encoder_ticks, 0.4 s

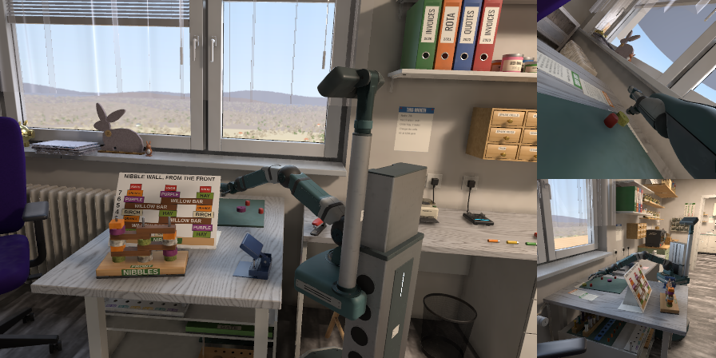R joints 5 59 54 1 0, 908 -55 792, 47 -4 -88, 88 -7 48, 0, tips 56 104 75, 22 106 124, 4 123 122. Torso joints 403. Base. Camera -547 1021 1341, 69 -69 -23, -70 -71 4
2102,2722,2664,2061,2049,0,56,104,75,22,106,124,4,123,122,403,0,0,2048

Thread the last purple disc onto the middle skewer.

2101,2877,2436,2075,2047,0,55,104,74,22,109,122,4,123,122,403,0,0,2048
